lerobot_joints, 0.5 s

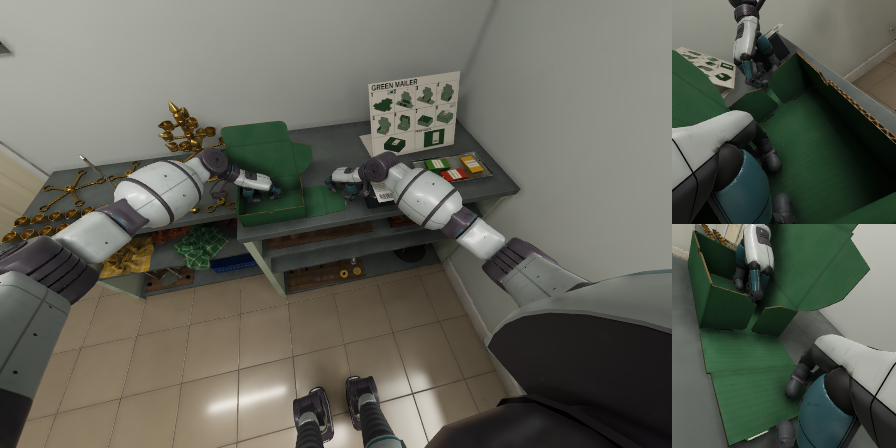R joints 42 37 -36 91 57 -51 -18, 729 -181 3, 10 9 -99, 73 67 13, 18, tips 21 31 134, 26 84 135, 8 54 93. L joints 73 33 -75 67 100 -54 -71, 776 115 -1, 11 -1 -99, -4 100 -1, 16, tips 23 -32 130, 26 -83 131, 9 -54 92. Torso joints 530. Base. Camera 140 -19 694, 54 -13 -83, -24 -97 0
{"right_j1.pos": 42.2, "right_j2.pos": 36.9, "right_j3.pos": -35.8, "right_j4.pos": 91.0, "right_j5.pos": 56.7, "right_j6.pos": -51.0, "right_j7.pos": -17.6, "right_grip.pos": 15, "right_thumb_x.pos": 20.9, "right_thumb_y.pos": 31.0, "right_thumb_z.pos": 134.0, "right_index_x.pos": 25.8, "right_index_y.pos": 83.8, "right_index_z.pos": 135.3, "right_middle_x.pos": 8.4, "right_middle_y.pos": 54.3, "right_middle_z.pos": 93.1, "left_j1.pos": 73.4, "left_j2.pos": 33.0, "left_j3.pos": -74.6, "left_j4.pos": 67.5, "left_j5.pos": 100.3, "left_j6.pos": -54.1, "left_j7.pos": -70.9, "left_grip.pos": 13, "left_thumb_x.pos": 23.3, "left_thumb_y.pos": -32.3, "left_thumb_z.pos": 130.2, "left_index_x.pos": 26.1, "left_index_y.pos": -83.1, "left_index_z.pos": 131.3, "left_middle_x.pos": 8.7, "left_middle_y.pos": -54.4, "left_middle_z.pos": 91.6, "t1.pos": 529.9, "forward.pos": 0.0, "left.pos": 0.0, "turn_left.pos": 0.0}

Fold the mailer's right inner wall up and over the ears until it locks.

{"right_j1.pos": 43.5, "right_j2.pos": 37.2, "right_j3.pos": -35.3, "right_j4.pos": 93.5, "right_j5.pos": 56.1, "right_j6.pos": -53.3, "right_j7.pos": -15.0, "right_grip.pos": 12, "right_thumb_x.pos": 28.4, "right_thumb_y.pos": 35.1, "right_thumb_z.pos": 132.8, "right_index_x.pos": 25.7, "right_index_y.pos": 83.7, "right_index_z.pos": 135.9, "right_middle_x.pos": 8.4, "right_middle_y.pos": 54.3, "right_middle_z.pos": 93.4, "left_j1.pos": 72.8, "left_j2.pos": 32.7, "left_j3.pos": -74.6, "left_j4.pos": 66.4, "left_j5.pos": 100.3, "left_j6.pos": -53.6, "left_j7.pos": -72.1, "left_grip.pos": 18, "left_thumb_x.pos": 24.4, "left_thumb_y.pos": -28.8, "left_thumb_z.pos": 133.2, "left_index_x.pos": 25.1, "left_index_y.pos": -87.0, "left_index_z.pos": 135.3, "left_middle_x.pos": 8.8, "left_middle_y.pos": -54.5, "left_middle_z.pos": 90.9, "t1.pos": 528.5, "forward.pos": 0.1, "left.pos": 0.1, "turn_left.pos": 0.0}
